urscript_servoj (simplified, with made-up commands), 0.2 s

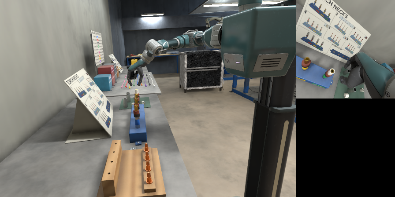R joints 96 89 -103 124 -126 57 -126, 475 -336 972, 6 0 -100, 99 -12 6, 15, tips 15 25 124, 16 69 126, 7 43 72, -10 40 64, -22 40 57. Torso joints 698. Base. Camera 471 667 1180, -6 -96 -29, -100 8 -5
servoj([1.6760, 1.5457, -1.7996, 2.1710, -2.1953, 0.9905, -2.1920])
rq_move(214)
set_thumb([0.015, 0.025, 0.124])
set_index([0.016, 0.069, 0.126])
set_middle([0.007, 0.043, 0.072])
set_ring([-0.010, 0.040, 0.064])
set_little([-0.022, 0.040, 0.057])
set_torso([0.698])
set_base([0.000, 0.000, 0.0000])

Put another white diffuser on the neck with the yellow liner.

servoj([1.6270, 1.5361, -1.8073, 2.0613, -2.2562, 1.0119, -2.0565])
rq_move(213)
set_index([0.015, 0.068, 0.126])
set_middle([0.007, 0.043, 0.073])
set_ring([-0.010, 0.040, 0.066])
set_little([-0.022, 0.040, 0.058])
set_base([0.000, 0.000, 0.0001])
